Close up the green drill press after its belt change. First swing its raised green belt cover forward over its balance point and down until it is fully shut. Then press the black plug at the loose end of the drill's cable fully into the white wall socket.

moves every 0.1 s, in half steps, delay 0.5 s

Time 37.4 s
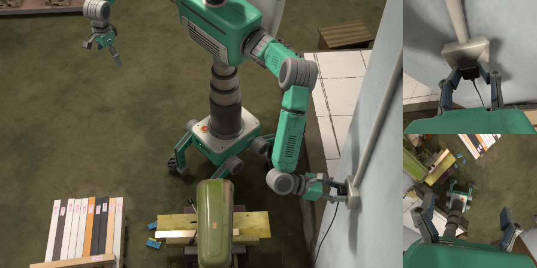C551 R396801584501600500437500577116e429731663 L595839453594535500501498400036e562762514

L507496504
hold
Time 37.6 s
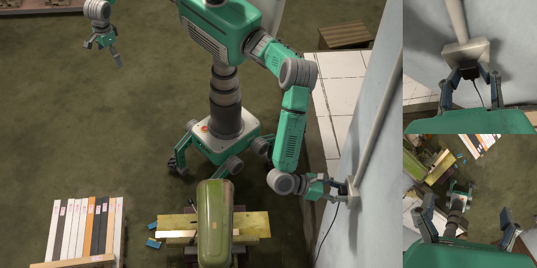C551 R397801584500600500436500577116e429731662 L595839453594534500501498400036e561763514

L507498504500498500534
L504496506
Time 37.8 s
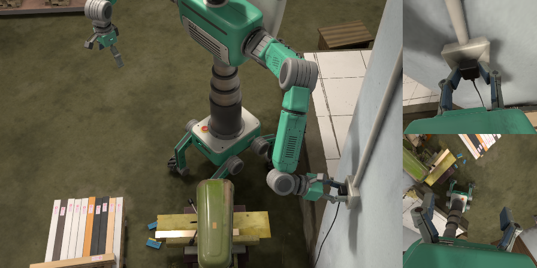C551 R398800583500600500436500577116e429731662 L595839453594533500501498400036e561763514

L503496505
hold
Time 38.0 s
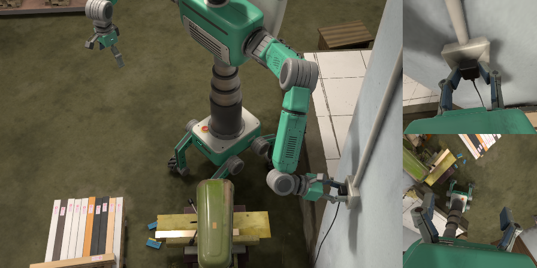C551 R398801583500600500436500577116e429731662 L595839453594533500501498400036e561763514

L499496504
hold
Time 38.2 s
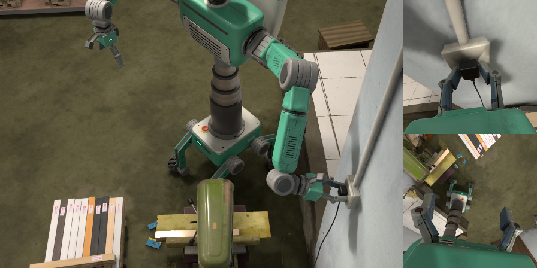C551 R398801584500600500436500577116e429731662 L595839453594534500501498400036e561763514

R499498504
hold
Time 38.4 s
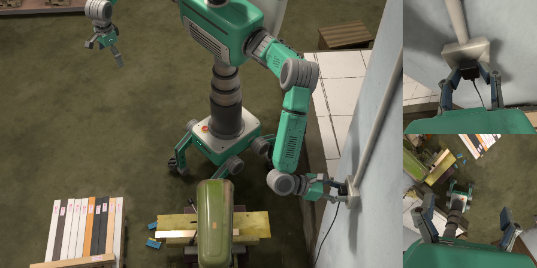C551 R398801584500600500436500577116e429731662 L596839453594534501501499400045e561763514

hold
L480490504
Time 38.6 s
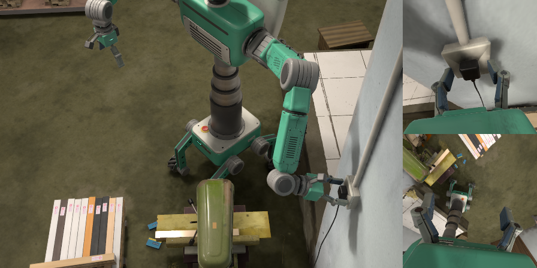C551 R398800584500600500436500577116e428731662 L596839453594533501502499400070e561763514

L454480504
L429472504
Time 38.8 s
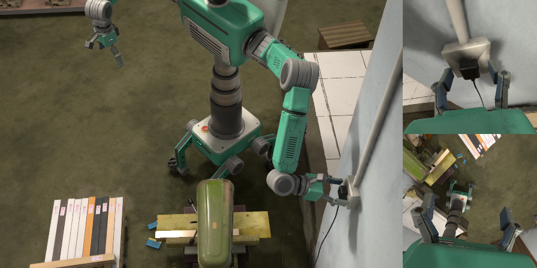C551 R398801584500600500436500577116e428731663 L595839453594533501502498400070e560763514

L418468505
L417468504
L423470502
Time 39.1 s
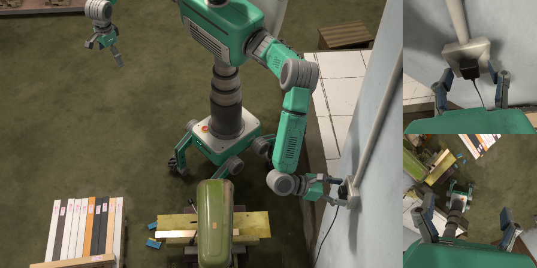C551 R398801584500600500436500577116e428731663 L595839453594533501502499400070e560762514

L442476504
L459482503
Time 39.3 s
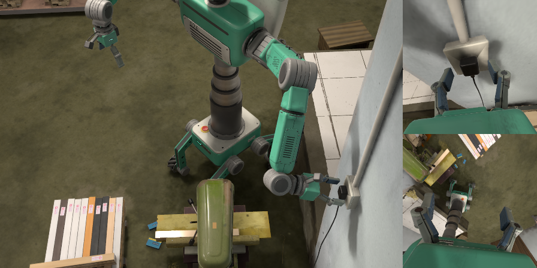C551 R398801584500600500436500577116e428731663 L590837453594533501501498400070e556761514

L480488504
L493492502
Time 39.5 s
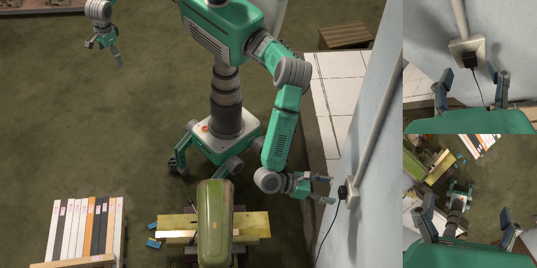C551 R398801584500600500436500577116e428731663 L581834453594533501501498400070e552760514

L501496503
hold
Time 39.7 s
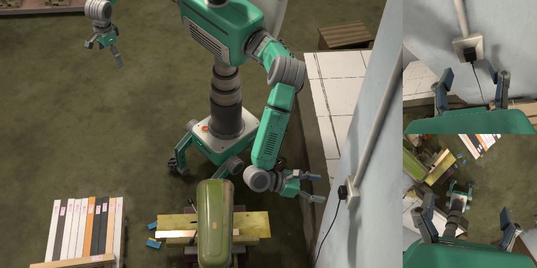C551 R398801584500600500436500577116e428731663 L573832453594533501501498400070e548760515

hold
hold
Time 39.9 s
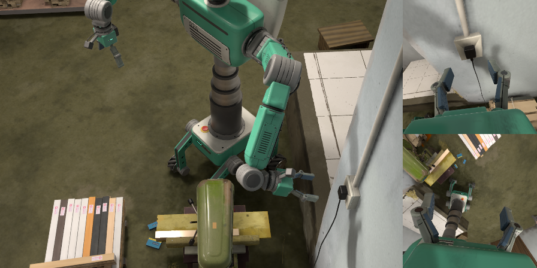C551 R398801584500600500436500577116e428731663 L569831453594533501501498400070e547760515

hold
hold
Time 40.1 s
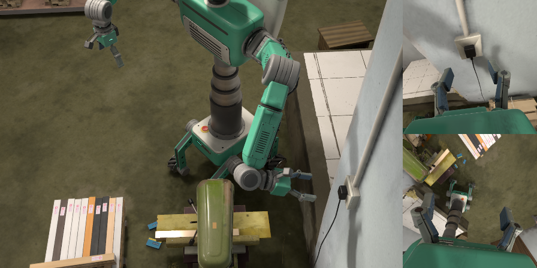C551 R398801584500600500436500577116e428731662 L569830453594533501502499400070e546760515

hold
hold
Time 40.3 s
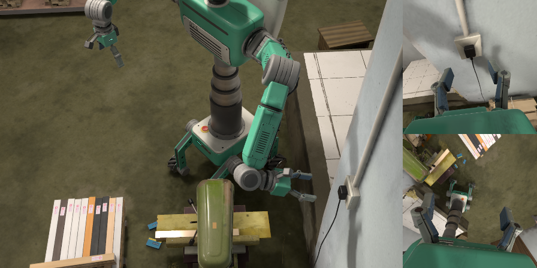C551 R398801584500600500436500577116e428731662 L569830453594533501502499400070e546760515

hold
hold
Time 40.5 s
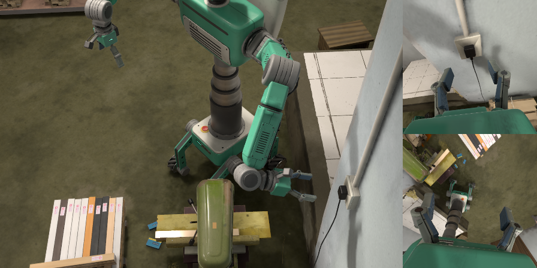C551 R398801584500600500436500577116e428731662 L569830453594533501502499400070e547760515

hold
hold
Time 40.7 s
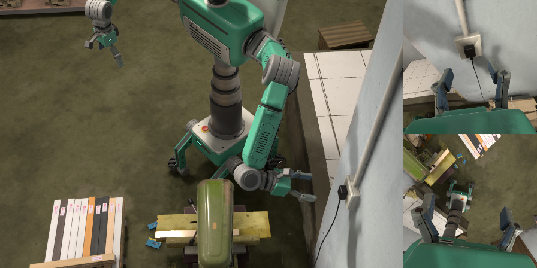C551 R398801584500600500436500577116e428731662 L569830453594533501502499400070e547760515

done
